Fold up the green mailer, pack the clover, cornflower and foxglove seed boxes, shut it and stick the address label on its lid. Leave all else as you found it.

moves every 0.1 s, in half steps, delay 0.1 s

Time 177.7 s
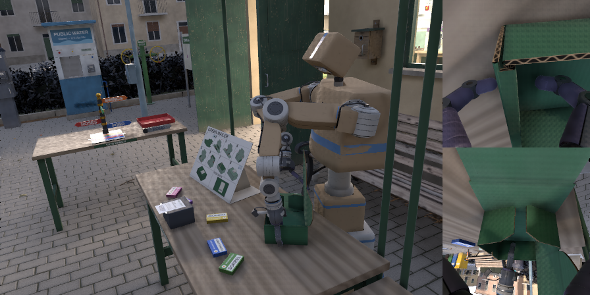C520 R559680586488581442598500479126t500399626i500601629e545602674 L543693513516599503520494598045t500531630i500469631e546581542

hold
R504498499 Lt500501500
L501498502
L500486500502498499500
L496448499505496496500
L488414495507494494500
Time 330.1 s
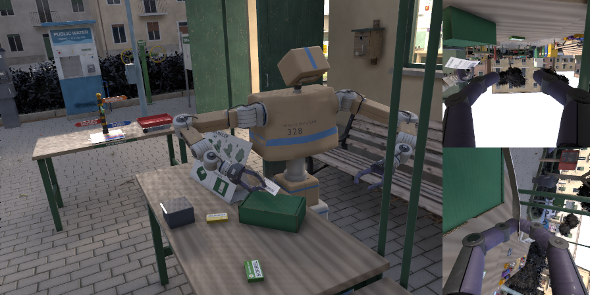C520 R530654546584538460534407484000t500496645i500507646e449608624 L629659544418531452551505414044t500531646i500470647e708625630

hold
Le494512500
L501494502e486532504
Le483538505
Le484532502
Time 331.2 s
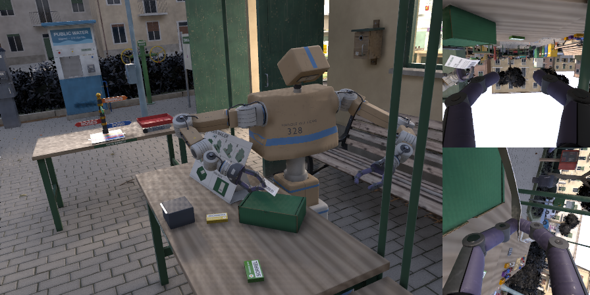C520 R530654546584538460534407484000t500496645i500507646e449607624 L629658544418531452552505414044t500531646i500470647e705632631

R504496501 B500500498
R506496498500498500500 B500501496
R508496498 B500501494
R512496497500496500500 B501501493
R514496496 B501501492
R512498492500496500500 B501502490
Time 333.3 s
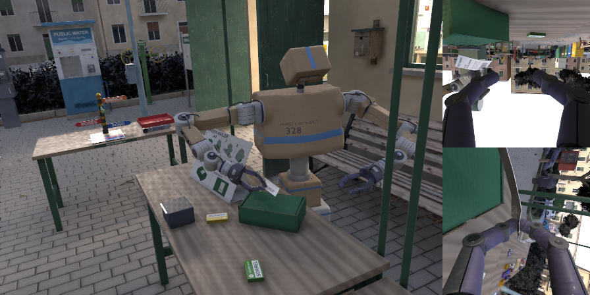C520 R531654546584537461534407484000t500496645i500507646e451605624 L610658537410531469534505406044t500531646i500470647e702632607

R533496483500490500500 B501504476
R533496483500490500500 B501503475
R533496485500490500500 B502503475
R533496483500490500500 B502504474
R534498480498490501500e517494450 B501504475
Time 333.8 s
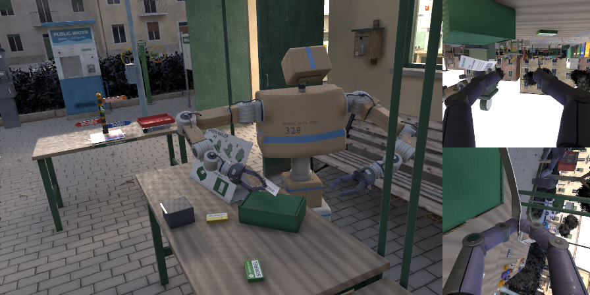C520 R531654546584537461534407484000t500496645i500507646e453605624 L601658535408531478525505403044t500531646i500470647e699632596

R535496482498490501500e518492452 B501504475
R533496483500490500500 B502504475
R531498483500492500500 B502504475
R533496483500492500500 B501504475
R533496485500490500500 B501504476
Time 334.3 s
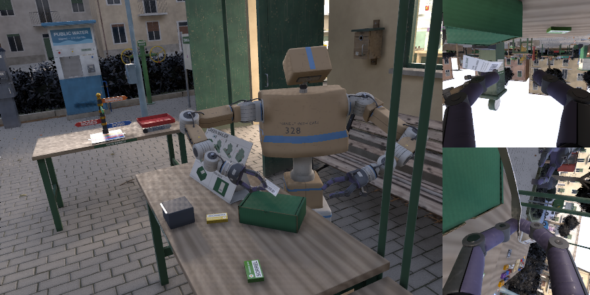C520 R531654546585537462534407485000t500496645i500507646e457604625 L592658534406531486516505401044t500531646i500470647e695632585

R531496485500490500500 B502503477
R531498483500492500500 B502503477
R529498484500492500500 B501503477
R527496486499492502500 B501503479
R528496488499492502500 B501503480
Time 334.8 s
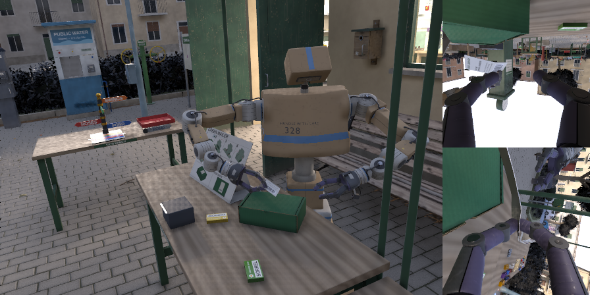C520 R531654545584537461533407484000t500496645i500507646e460604627 L582658534405531495506505400044t500531646i500470647e690632576

R527496486500492500500 B501503480
R525498487500492500500 B501503481
R522496488500494500500 B501503483
R522496490500494500500 B501503484
R523496492500494500500 B501502485
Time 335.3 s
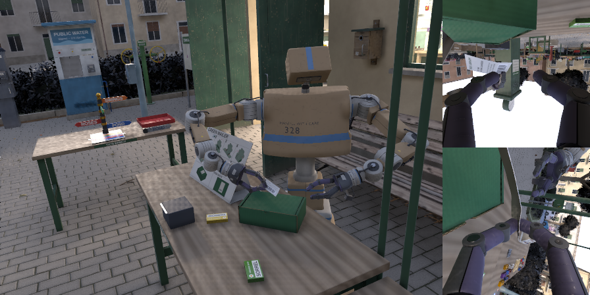C520 R531654546584537461534407485000t500496645i500507646e463604628 L575658534405531502499505400044t500531646i500470647e686632569

R518498491500494500500 B501502486
R517498493500494500500 B501502488
R515496494 B501502489
R513496494498498501500 B501502490
R511498495500498500500 B500501492
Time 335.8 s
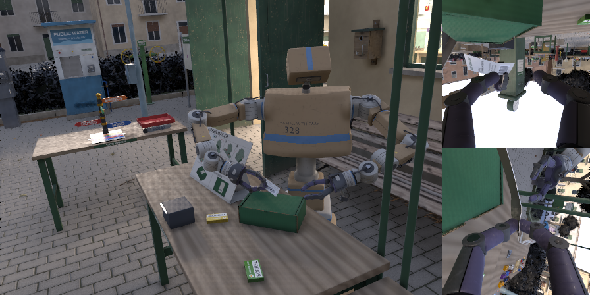C520 R531654546584537462534407485000t500496645i500507646e466604629 L571658535405531507494505400044t500531646i500470647e683632564

R510498497500496500500 B500501493
R508496500 B500501495
R506496500 B500501496
hold
R502496501
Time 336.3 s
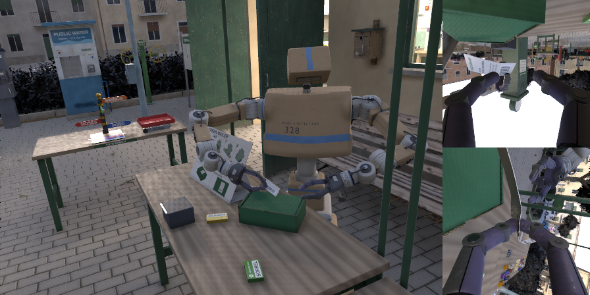C520 R531654546584537461534407485000t500496645i500507646e467605630 L568658535405531509492505400044t500531646i500470647e681632562

hold
hold
R522526506500506500500 L494488522498502486500t500495500i500506500
R539550508500512500500 L485480543495506472500
R529544509500510500500 L481476551492506465500t500495500i500506500
R514526506 L481476551492506463500t500495500i500506500
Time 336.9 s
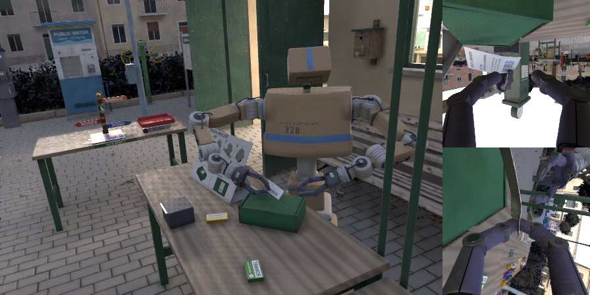C520 R535659546583537458533407483000t500496645i500507646e467608630 L567657539409540510491504401037t500527646i500473647e680628560

R505516505 L481478551492506463500t500495500i500506500
R503512503 L483478550492506465500t500495500i500506500
R501512504 L481478551492506465500t500495500i500506500
R503514503 L479480551492508465500t500495500i500506500
R503514503 L476488548493506467500t500495500i500506500
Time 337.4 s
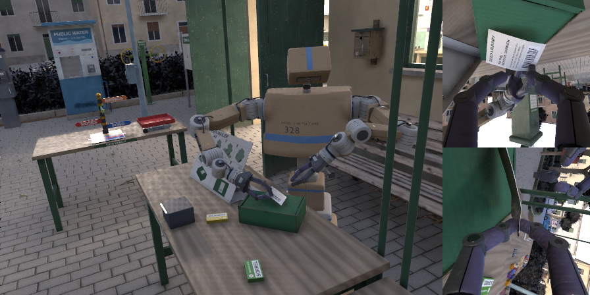C520 R537665547582537456533407483000t500496645i500507646e468611629 L562652552427567511486501401022t500520646i500481647e666613555

R502512501 L472500543495504472500t500495500i500506500
L468512536497504482500t500495500i500505500
R502500501 L466524528497502490500t500497499i500504498
L466532520t500492497i500512495
L469532515499500498500t500497499i500505498
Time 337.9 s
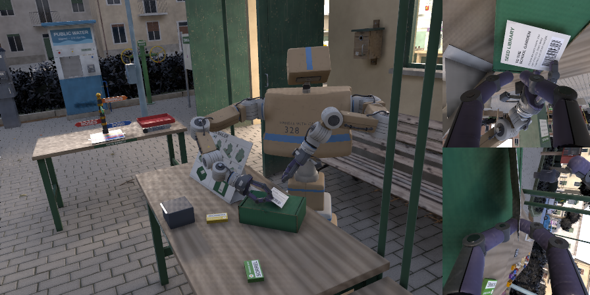C520 R537668547582537456533407483000t500496645i500507646e468613629 L555654562442581510482500402008t500513646i500489647e647603556

L484520509t500494498i500508497
Lt500497499
Lt500502501i500495502
L502496501
hold
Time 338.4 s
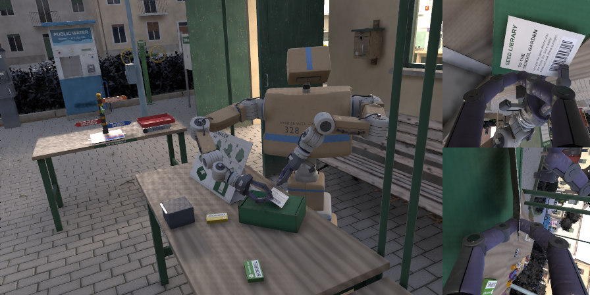C520 R537668547582537456533407483000t500496645i500507646e468613629 L549660564444582510483500402000t500509645i500495645e642605558

Li500498501
R503496503
L502494501
R503496503t500512494i500476486
hold
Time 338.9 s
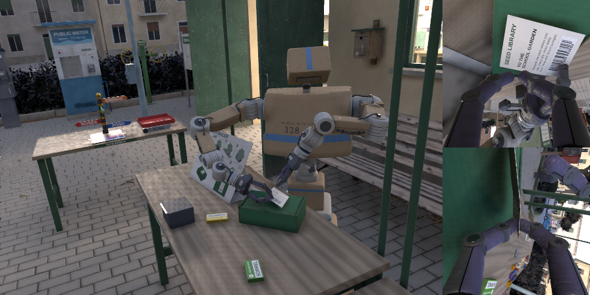C520 R537668547582537456533407483000t500496645i500507646e468613629 L549659564444582510483500402004t500511646i500490647e642605558

hold
hold
L502522501
L502544499
L503556497
L503550497
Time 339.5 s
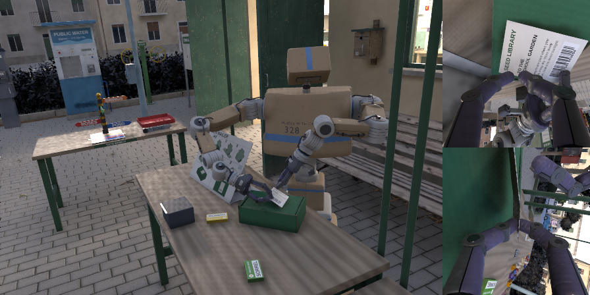C520 R537668547582537456533407483000t500496645i500507646e468613629 L549664564444582510482500402004t500511646i500490647e642608558

L502540499
L502528501
L502520501
L503520503
L505518503500502500500t500500501
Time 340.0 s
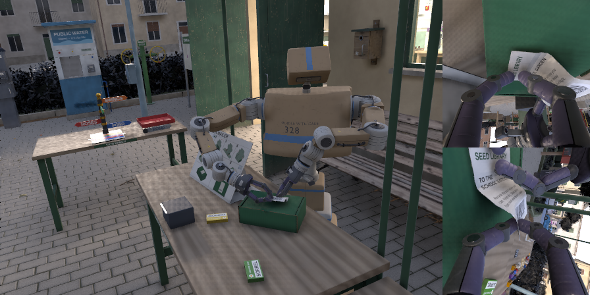C520 R537668547582537456533407483000t500496645i500507646e468613629 L549673563444582510483500402004t500511646i500490646e642614559

Lt500499500i500503499
R502498499 Lt500496498i500508497
Lt500493497i500512495
Rt500510495i500482490 Li500511496
Rt500503498i500494497
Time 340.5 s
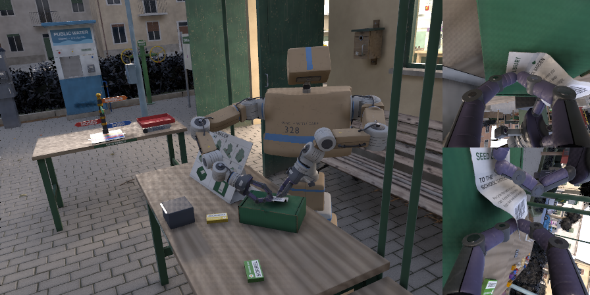C520 R537668547582537456533407483000t500495645i500507646e468613629 L548674562442581510482499402000t500508644i500495644e643615559

Rt500499500i500501500
Rt500497500i500503500 Li500507497
Rt500495500i500505500 L506514507t500496499i500506497
Rt500485500i500513500 Li500505498
Rt500483500i500511500 Li500504498
